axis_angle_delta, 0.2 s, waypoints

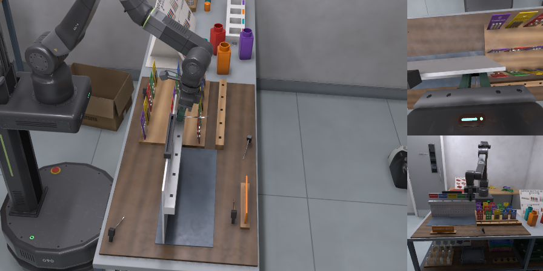R 550 -201 207, -21 2 -98, -1 100 3, 17. Base. Camera 652 -1557 1375, -1 73 -68, 100 5 4

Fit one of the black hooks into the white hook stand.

position: 0.7 0.1 -0.2; rotation: 0.23 -0.90 -0.36 1.3; gripper: 0.9
base: 0.0 0.0 0.0
